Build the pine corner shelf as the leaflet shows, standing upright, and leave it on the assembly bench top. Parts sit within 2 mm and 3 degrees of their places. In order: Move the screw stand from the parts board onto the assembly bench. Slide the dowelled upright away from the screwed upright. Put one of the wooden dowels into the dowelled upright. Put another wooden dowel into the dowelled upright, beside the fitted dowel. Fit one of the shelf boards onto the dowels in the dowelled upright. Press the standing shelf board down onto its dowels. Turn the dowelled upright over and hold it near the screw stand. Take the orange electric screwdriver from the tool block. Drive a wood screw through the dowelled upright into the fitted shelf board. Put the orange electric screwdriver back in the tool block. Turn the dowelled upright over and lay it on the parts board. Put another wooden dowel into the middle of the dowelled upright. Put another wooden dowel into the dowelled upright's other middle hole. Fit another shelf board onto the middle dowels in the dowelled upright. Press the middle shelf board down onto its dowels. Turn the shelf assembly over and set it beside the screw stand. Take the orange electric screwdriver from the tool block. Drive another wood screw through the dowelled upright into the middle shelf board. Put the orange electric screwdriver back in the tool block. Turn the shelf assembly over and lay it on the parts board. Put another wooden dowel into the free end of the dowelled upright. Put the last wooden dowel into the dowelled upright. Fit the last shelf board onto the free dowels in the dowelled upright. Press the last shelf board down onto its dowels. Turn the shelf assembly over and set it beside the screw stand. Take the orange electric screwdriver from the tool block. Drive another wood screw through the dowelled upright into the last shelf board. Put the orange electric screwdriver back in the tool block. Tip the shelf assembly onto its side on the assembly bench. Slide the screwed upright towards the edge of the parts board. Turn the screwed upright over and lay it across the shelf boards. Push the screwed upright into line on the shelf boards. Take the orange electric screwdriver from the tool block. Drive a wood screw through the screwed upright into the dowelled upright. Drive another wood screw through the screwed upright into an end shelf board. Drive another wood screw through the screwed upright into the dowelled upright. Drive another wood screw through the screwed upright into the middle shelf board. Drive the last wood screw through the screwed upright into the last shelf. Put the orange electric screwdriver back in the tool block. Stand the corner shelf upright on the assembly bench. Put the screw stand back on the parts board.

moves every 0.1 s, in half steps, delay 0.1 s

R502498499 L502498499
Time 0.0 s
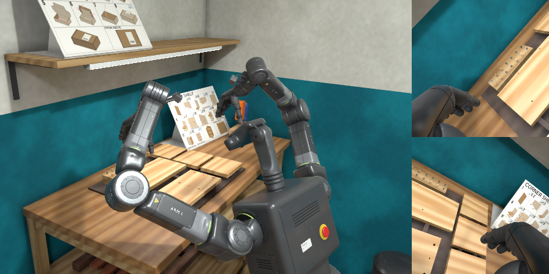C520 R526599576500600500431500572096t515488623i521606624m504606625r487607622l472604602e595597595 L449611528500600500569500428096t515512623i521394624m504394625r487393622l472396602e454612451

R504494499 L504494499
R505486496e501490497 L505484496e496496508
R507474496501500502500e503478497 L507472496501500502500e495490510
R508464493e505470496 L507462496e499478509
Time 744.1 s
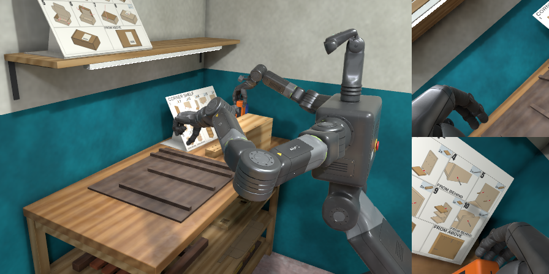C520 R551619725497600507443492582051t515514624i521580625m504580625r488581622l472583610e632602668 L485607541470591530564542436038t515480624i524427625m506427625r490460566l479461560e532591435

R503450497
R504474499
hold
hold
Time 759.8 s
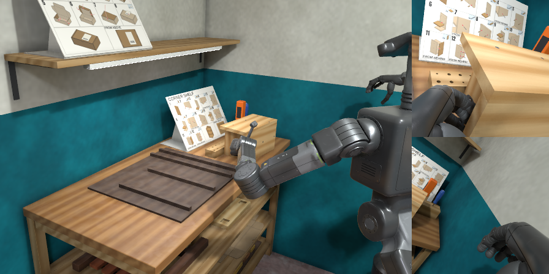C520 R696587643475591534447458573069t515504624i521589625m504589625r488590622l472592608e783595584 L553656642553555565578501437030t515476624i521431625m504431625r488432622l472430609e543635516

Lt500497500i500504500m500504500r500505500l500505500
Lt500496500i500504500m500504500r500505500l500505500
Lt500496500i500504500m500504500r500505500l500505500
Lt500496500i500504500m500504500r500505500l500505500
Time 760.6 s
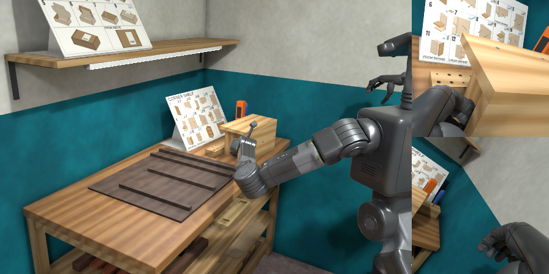C520 R696587643475591534447458573069t515504624i521589625m504589625r488590622l472592608e783595584 L553656642553555565578501437014t515468624i521439625m504440626r487440622l472442609e543635516

Lt501486496i500507498m500505498r500502500
Lt503472488i499514494m500510496r500503499
Lt504464481i498520491m501512494r501505498
Lt504465482r501506498
Lt504465482i500520491m501513494l501501500
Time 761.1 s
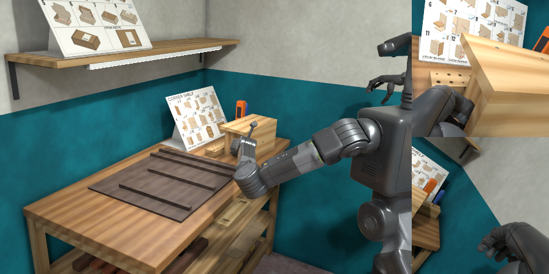C520 R696587643475591534447458573069t515504624i521589625m504589625r488590622l472592608e783595584 L553656642553555565577501437010t515465624i519440625m504440625r487440621l472443609e543635516

L499498498l501502500
hold
Ll500501500
L502486495
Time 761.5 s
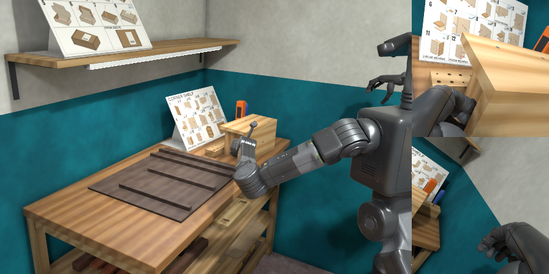C520 R696587643475591534447458573069t515504624i521589625m504589625r488590622l472592608e783595584 L553656642553555565578501437010t516465624i524441625m504440625r488440622l472444609e543635516

L503470490498498501500
L504448486497496503500
L502430482495494504500
L502420480495496504500e480468498
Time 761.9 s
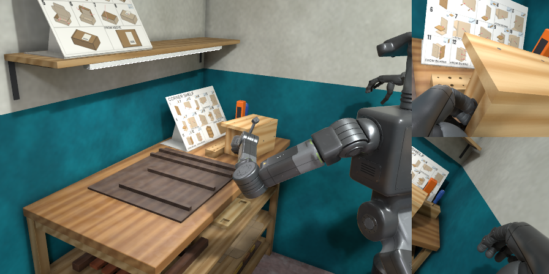C520 R696587643475591534447458573069t515504624i521589625m504589625r488590622l472592608e783595584 L554650640551557565579500438010t515466624i525441625m504441625r488440622l472445609e542634516

L499422484495498504500t505464482m500512495l502501499e480464505
L499422490495498504500e483464512
L498426494495500504500i495520491l503502499e485466518
L501424497495500504500e489466523
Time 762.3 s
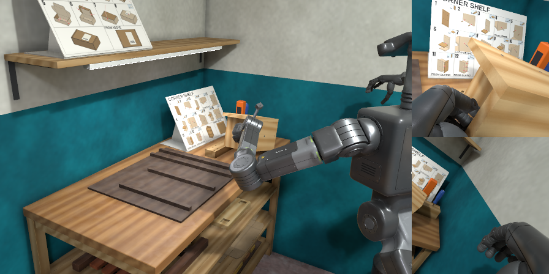C520 R696587643475591534447458573069t515504624i521589625m504589625r488590622l472592608e784595584 L554636638547562563580500440010t515466624i525441625m503442625r488442621l472444609e538628517

L503426501493500504500e491468530
L506426504493500504500e496468537
L507430508491500505500e500468544
L512432517494500506500e506468553
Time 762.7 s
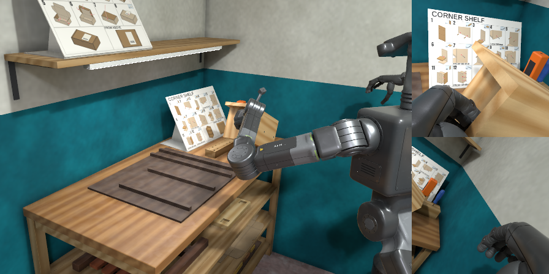C520 R696587643475591534447458573069t515504624i521589625m504589625r488590622l472592608e783595584 L555622639545568558580500439010t515466624i521441625m503442625r488442621l473443609e537621523

L520440527494498506500e513470561
L529450536493498504500e520472569
L533456541493498504500t507463481r500503499l499502499
L536466545493498504500
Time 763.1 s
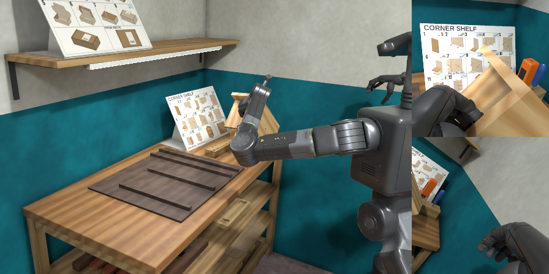C520 R696587643475591534447458573069t515504624i521589625m504589625r488590622l472592608e784595584 L559611646541573554580500439010t515466624i521441625m503442625r488442621l474443609e539615535

L536470545495498504500
L538476548495498504500
L538480548495498504500
L538486550495498504500
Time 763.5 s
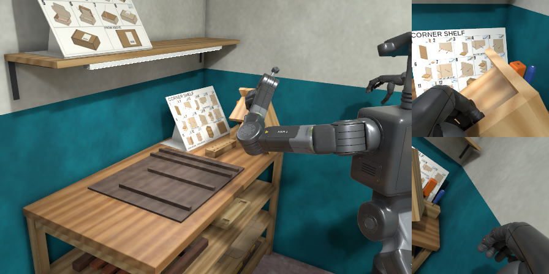C520 R696587643475591534447458573069t515504624i521589625m504589625r488590622l472592608e784595584 L568606656538577551580501439010t515466624i521441625m503442625r488442621l473443609e546610549

L536490551495498504500
L536494551495498504500l499502500
L535498552492498503500
L531502548494498502500
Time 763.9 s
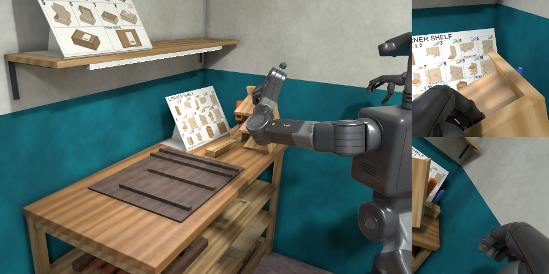C520 R696587643475591534447458573069t515504624i521589625m504589625r488590622l472592608e783595584 L576603667535581547579501439010t516466624i521441625m503442625r488442621l472443609e555604561

L528504543495498504500
L516504528
L502504512
hold
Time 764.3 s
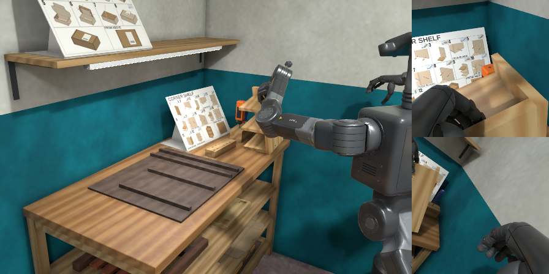C520 R696587643475591534447458573069t515504624i521589625m504589625r488590622l472592608e783595584 L583603675534583544579501439010t517467624i521442625m503442625r488442621l472443609e564600570

L490504495
hold
hold
L502506506497498503500e509488508
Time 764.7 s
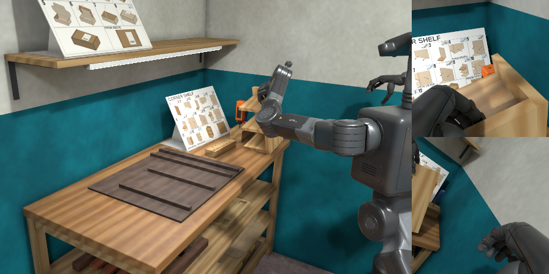C520 R696587643475591534447458573069t515504624i521589625m504589625r488590622l472592608e783595585 L583603675534583545579501439010t517467624i521442625m503442625r488442621l472443609e565600570

L511508513494498506500t504463481l500503499
L516510516492498507500
L516510516492498509500
L518512515492498509500
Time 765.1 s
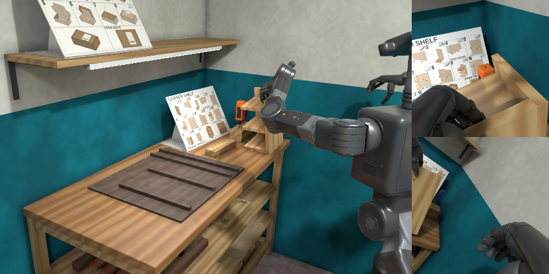C520 R696587643475591534447458573069t515504624i521589625m504589625r488590622l472592608e783595584 L586604678530586541579502439010t517466624i521441625m503442625r488442621l472444609e569596572

L522514514492498509500
L523516511492498507500
L523518511492498509500t501464481
L521518512492498509500
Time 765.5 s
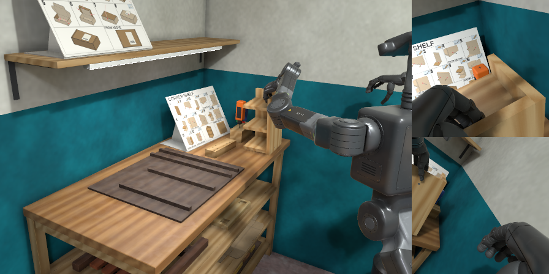C520 R696587643475591534447458573069t515504624i521589625m504589625r488590622l472592608e783595584 L590605682523590537579505439009t518466624i522441625m503442625r488443621l472445609e576592577

L522520514490498508500
L519522512490498508500
L516522509492500507500e538484512
L507520502
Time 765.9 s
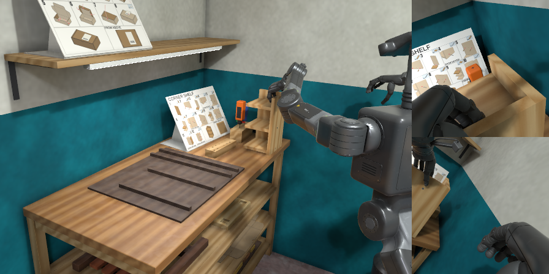C520 R696587643475591534447458573069t515504624i521589625m504589625r488590622l472592608e783595584 L595606685517593533579508439009t518465624i521441625m503442625r488443621l472445609e586588580

Lt500465482i498521491l502502500
L502520499497498499500
hold
L498496501501500497500
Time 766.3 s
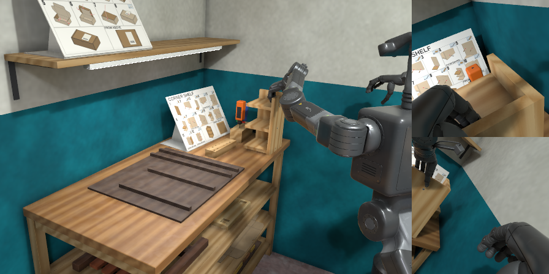C520 R696587643475591534447458573069t515504624i521589625m504589625r488590622l472592608e783595585 L596606685515593532579508439009t517465624i516440625m503441625r487442621l472444609e588586581

hold
L497498499
hold
Lt500466482m502512494l500501500
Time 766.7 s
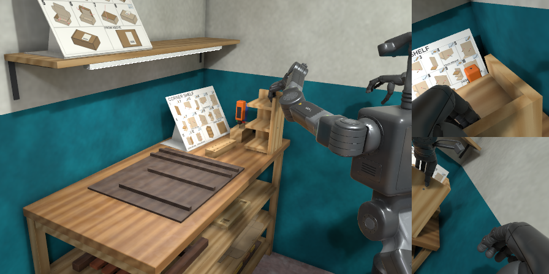C520 R696587643475591534447458574069t515504624i521589625m504589625r488590622l472592608e783595584 L596606686517593532578508438009t516465624i516440625m503441625r488443621l472445609e588586581

L499494496
L499494496
hold
L499494496502500499500t499466483m501511495l500500499
hold
L499504496500500500500t499480492i503513495m500506497r500501500l499500500
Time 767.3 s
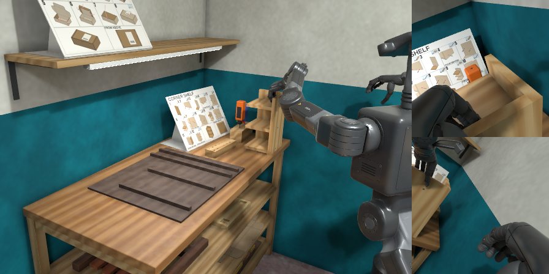C520 R696587643475591534447458573069t515504624i521589625m504589625r488590622l472592608e783595584 L596606686517593533579507439009t516465624i516440625m504441625r488443621l472445609e587586581

L499514496496498501500t500498500i500501500m500501500r500501500l500501501
L499520496t500501500i499499500m500499500r500499500l500499501
L497520497496498501500t499501500i499498500m500499500r500498500
Lt500501499m500498499r500497500l501497500
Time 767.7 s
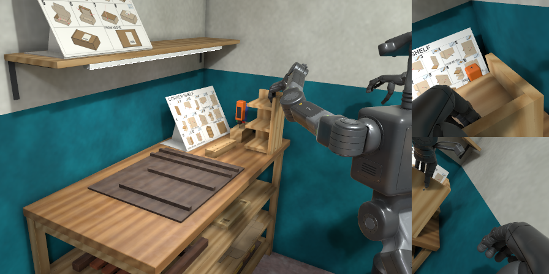C520 R696587643475591534447458573069t515504624i521589625m504589625r488590622l472592608e783595584 L596607686516593532579508439012t517467624i516439625m504440626r488443621l471444610e588587581

Lt500501500i499497500m500497500r500496501l500497500
Lt499508500i500492500m500492500r500490501l500493499
Lt499515500i500487500m500488500r500481502l500483500
Lt499517500i503483500m500484500r500473502l500481500
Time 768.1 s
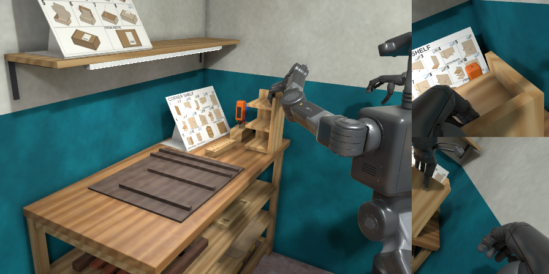C520 R696587643475591534447458573069t515504624i521589625m504589625r488590622l472592608e783595585 L596608686515594531579508439018t516470624i516436625m504437625r488441619l472440610e589587581

Lt499517500i502481500m500479499r500467500l501477500
Lt500516500i502481500m500481500r500471499l500480498
Lt500516500i503483500m500483500r499469496l501483496
Li503490500r499477496
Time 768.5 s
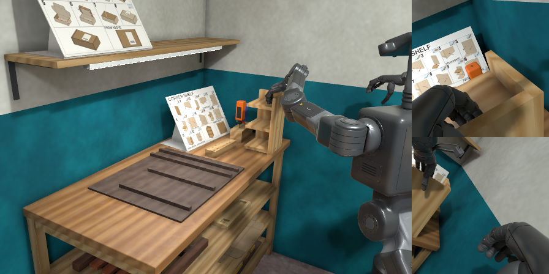C520 R696587643475591534447458573069t515504624i521589625m504589625r488590622l472592608e783595585 L596608686515594531579508439061t515490624i518414625m504414625r489409620l472413610e589587581

Li502496500m500491501r499499501
Lm500494500r500511504
Lm500495500r500514504
Lm499497500e497496499
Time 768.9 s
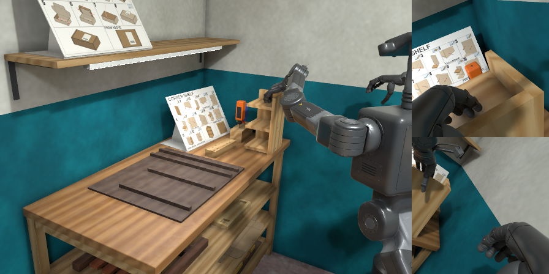C520 R696587643475591534447458573069t515504624i521589625m504589625r488590622l472592608e783595585 L596608686515594531579508439082t515501624i521404625m504404625r488396620l473404606e589587581

Lm499500500r499506501
Lm500503500r499506501
L499502496r499507501e499494498
Lr499507501e497488497
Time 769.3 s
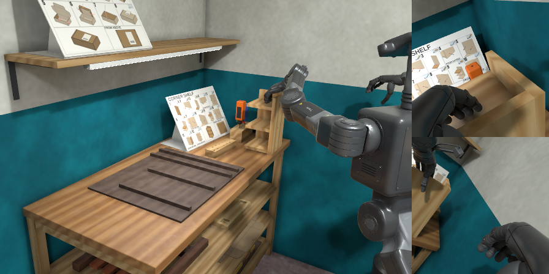C520 R696587643475591534447458573069t515504624i521589625m504589625r488590622l472592608e783595585 L596608686515594532579508439084t515502624i521404625m504402625r488400621l473404606e588586581

Lr499508501
L499492492r499506501
L495470485r499506501
L490442476r499502501
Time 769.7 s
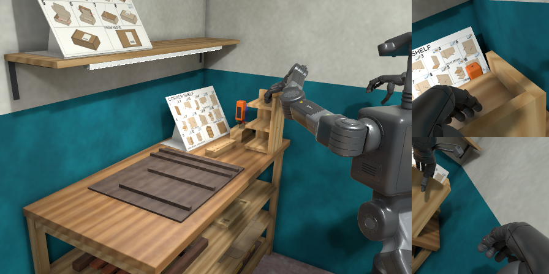C520 R696587643475591534447458573069t515504624i521589625m504589625r488590622l472592608e783595584 L596608685515594531579508439082t515502624i521404625m504404625r488406621l473404606e587584580

L482416466r500497500e478458491
L469426453496500501500e462462481
L448468442494498500500r501497499
L435522440490496501500
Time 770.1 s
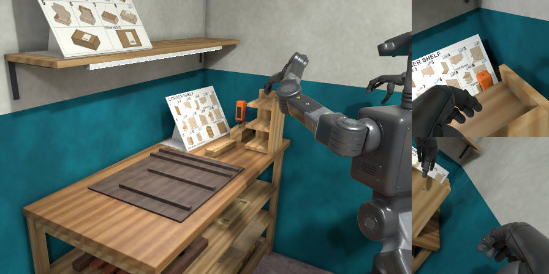C520 R696587643475591534447458573069t515504624i521589625m504589625r488590622l472592608e783595584 L592594679515594530579507439082t515502624i521404625m504404625r487406622l473404606e581578578

L430556444490496501500
L437576452490496501500
L440586455490496501500
L445588457490496501500
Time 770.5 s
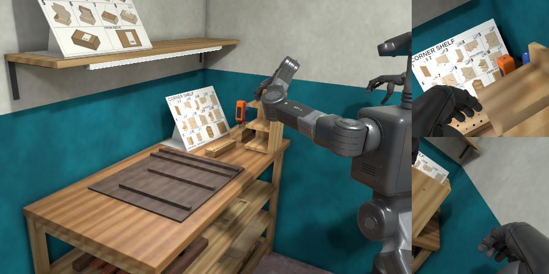C520 R696587643475591534447458573069t515504624i521589625m504589625r488590622l472592608e783595584 L579604668513596525581504441082t515502624i521404625m504404625r488405621l473404606e566585571

L448590461490496501500
L452590464490496501500
L455584469492496503500
L463576472492496503500
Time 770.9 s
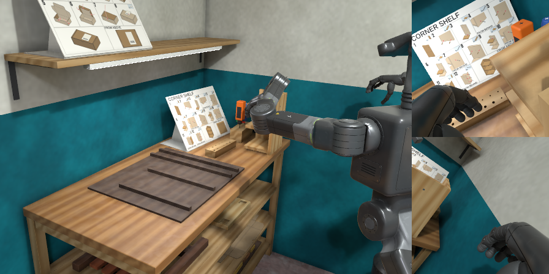C520 R696587643475591534447458573069t515504624i521589625m504589625r488590622l472592608e784595584 L568623660511598518583501444082t515502624i521404625m504404625r488405621l473404606e557596564

L474560479
L482542485496498501500
L491518492
hold
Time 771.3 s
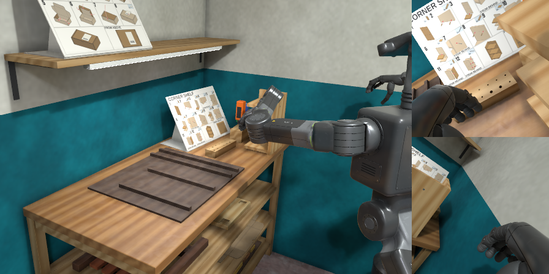C520 R696587643475591534447458573069t515504624i521589625m504589625r488590622l472592608e784595584 L562636655509598514584500445082t515502624i521404625m504404625r488405621l473404606e553603560

hold
hold
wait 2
B505504499
B516513499
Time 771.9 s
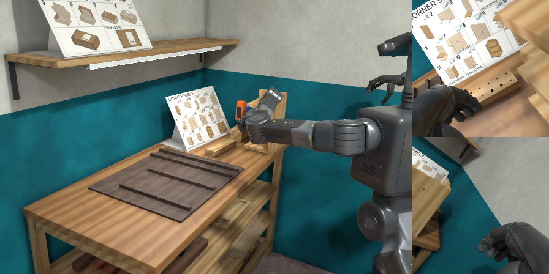C520 R696587643475591534447458573069t515504624i521589625m504589625r488590622l472592608e783595584 L561637655509599514584500445082t515502624i521404625m504404625r488405621l473404606e554603560

B528523498
B538530498
L487508505 B544535498
B546537498
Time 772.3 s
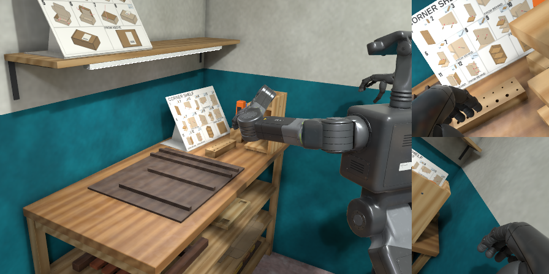C520 R686587648475590534447457574069t515504624i521589625m504589625r488590622l472592608e772595591 L551636662509599514584500445082t515502624i521404625m504404625r488405621l473404606e542604567

B544536498
B540532498
B531525498
L502496495500500500500 B520516498
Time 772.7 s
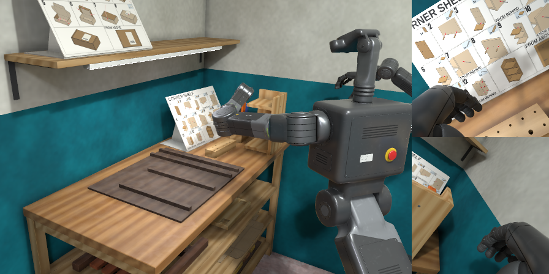C520 R664587662475591534447458574069t515504624i521589625m504589625r488590622l472592608e752595602 L530637676510599514583500445082t515502624i521404625m504404625r488405621l473404606e522603580

L506494494
hold
hold
hold
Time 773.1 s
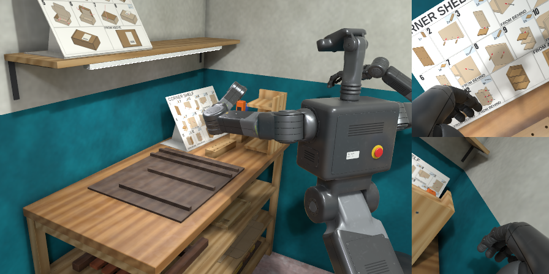C520 R659587665476591534448458574069t515504624i521589625m504589625r488590622l472592608e747594604 L525637679510599514583499444082t515502624i521404625m504404625r488405621l473404606e516603584

hold
hold
hold
hold
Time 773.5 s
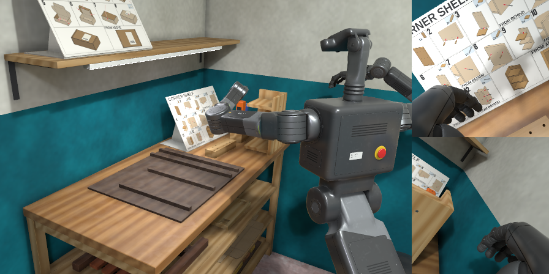C520 R660587665475591534448458574069t515504624i521589625m504589625r488590622l472592608e747595605 L526637679510599514583500444082t515502624i521404625m504404625r488405621l473404606e516603584

hold
hold
hold
L499518498
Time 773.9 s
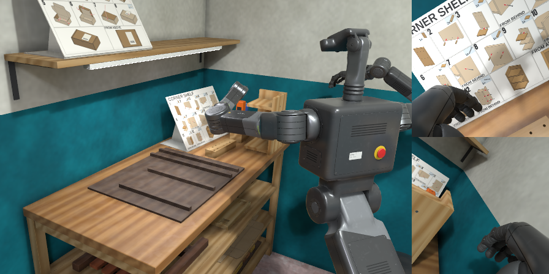C520 R660587665475591534448458574069t515504624i521589625m504589625r488590622l472592608e747595605 L526637679510599514583500444082t515502624i521404625m504404625r488405621l473404606e516603584

L499536498
L501548497
L499546498502502499500
L499542496
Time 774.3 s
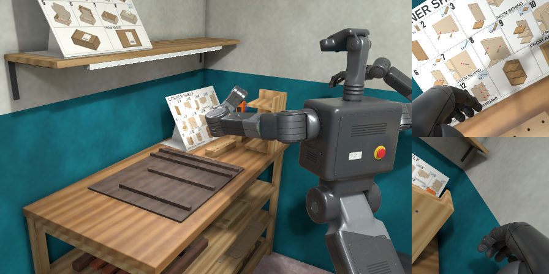C520 R660587665475591534448458574069t515504624i521589625m504589625r488590622l472592608e747595605 L526643679510599514583500444082t515502624i521404625m504404625r488405621l473404606e517607584

L499534496
L499518498
hold
L499498498
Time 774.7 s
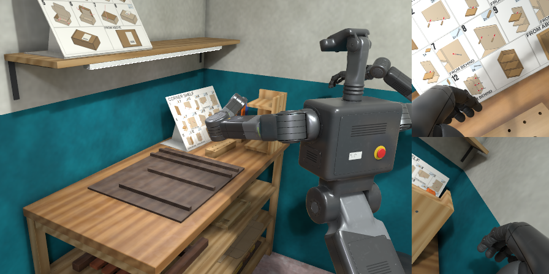C520 R660587665475591534448458574069t515504624i521589625m504589625r488590622l472592608e747595605 L526651679510598514582500443082t515502624i521404625m504404625r488405621l473404606e517611582

hold
L499502496
L499520496
L497542497
L499558498
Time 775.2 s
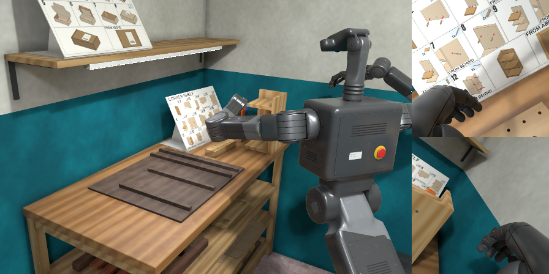C520 R660587665475591534448458574069t515504624i521589625m504589625r488590622l472592608e747595605 L526652679510598514582500443082t515502624i521404625m504404625r488405621l473404606e517611582

L499560498e505522496
L499554498e505518496
L499544496e505516496
L501524497
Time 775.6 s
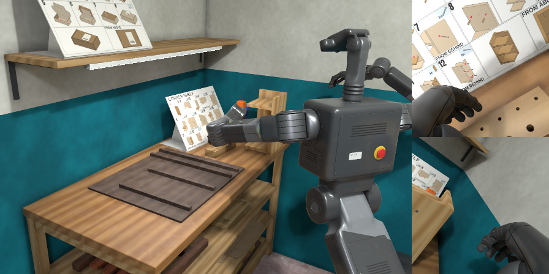C520 R660587665475591534448458574069t515504624i521589625m504589625r488590622l472592608e747595605 L526665679510599514582500443082t515502624i521404625m504404625r488405621l473404606e518616582

hold
hold
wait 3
L497496497
hold
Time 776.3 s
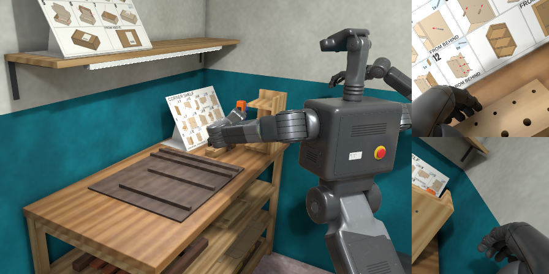C520 R660587665475591534448458574069t515504624i521589625m504589625r488590622l472592608e747595605 L526668679510598514582500443082t515502624i521404625m504404625r488405621l473404606e519618581

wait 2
Lt500494500i500505500m500505500r500506500l500513503
hold
Lt500494500i500505500m500505500r500506500l500511502
Lt500494500i500505500m500505500r500505500l500507500
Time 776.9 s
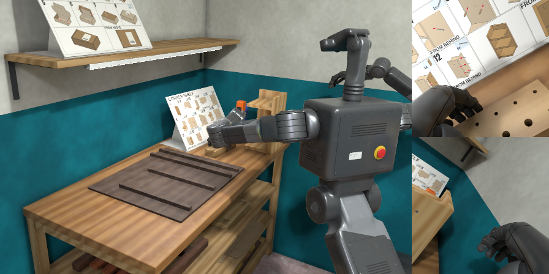C520 R660587665475591534448458574069t515504624i521589625m504589625r488590622l472592608e747595605 L526668679510598514582500443075t515497624i521408625m504408625r488409621l473414609e519617581

Lt500494500i500505500m500505500r500505500l500506500
Lt500494500i500505500m500505500r500505500l500500501
Lt500495500i500505500m500505500r500505500l500498500
Lt499500500i500505500m500505500r500505500l500498500
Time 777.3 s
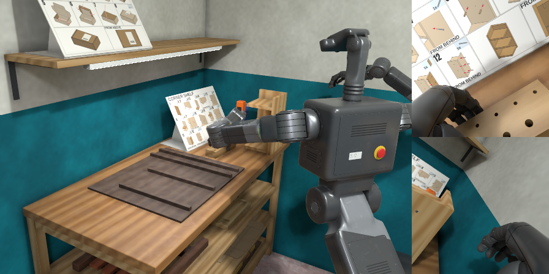C520 R660587665475591534448458574069t515504624i521589625m504589625r488590622l472592608e747595605 L526668679510598514582500443063t515491624i521414625m504414625r488415621l472420609e519617581

Lt500501500i500505500m500505500r500505500l500499500
Li500501500m500505500r499500500
Li500499500m500505500
Lt500492500i500503500m500501500r500501500l500499500
Lt501476498i500511499m500504499r500503500
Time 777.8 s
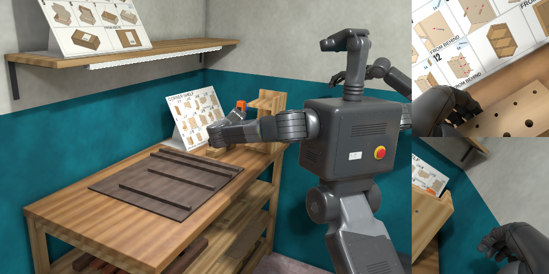C520 R660587665475591534448458574069t515504624i521589625m504589625r488590622l472592608e747595605 L526668679510598514582500443059t515492624i521418625m504420625r487418621l473417610e519617581

Lt502463493i500518497m500507498r501504500l500501500
Lt503461491i500519497m500510498r500505500l500501500
Lt502462490i499521496m500512497
Li499522496l500501500
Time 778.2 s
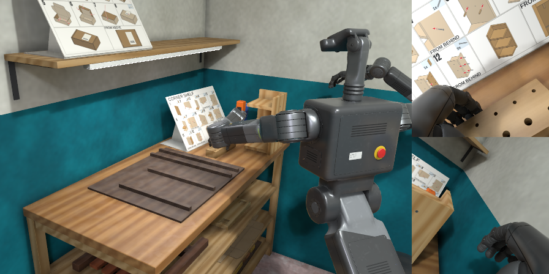C520 R660587665475591534448458574069t515504624i521589625m504589625r488590622l472592608e747595605 L526668679510598514582500443054t516488624i521419625m504419625r487419622l473417609e519618581

Lr500506499
hold
L499488498
L499470498
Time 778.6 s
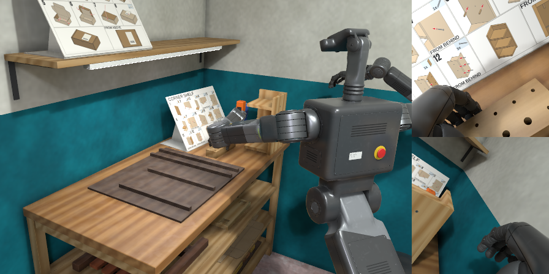C520 R660587665475591534448458574069t515504624i521589625m504589625r488590622l472592608e747595605 L526668679510599514582500443054t516488624i520419625m504419625r487420621l473418609e519617581

L499452498
L499444498
L499454496
L499474498
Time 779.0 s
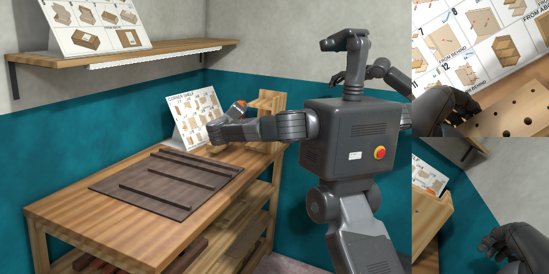C520 R660587665475591534448458574069t515504624i521589625m504589625r488590622l472592608e747595605 L526659679510598514583500444054t516488624i520419625m504419625r487420621l473418609e518615582

L499490498
hold
hold
L482496483
L461494467
